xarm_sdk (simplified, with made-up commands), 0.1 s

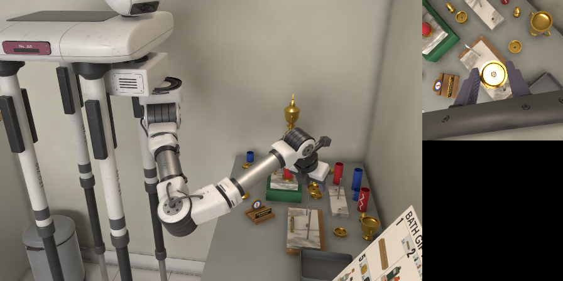R 714 -34 200, 26 46 -85, 87 -49 0, 41. Base. Camera 625 -1096 856, -19 88 -44, 98 20 -3
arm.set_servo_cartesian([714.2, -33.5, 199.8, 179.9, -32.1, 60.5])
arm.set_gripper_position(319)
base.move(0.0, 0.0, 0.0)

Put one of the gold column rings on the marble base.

arm.set_servo_cartesian([713.2, -33.3, 179.8, 179.8, -31.9, 60.5])
arm.set_gripper_position(273)
base.move(-0.2, 0.0, 0.0)
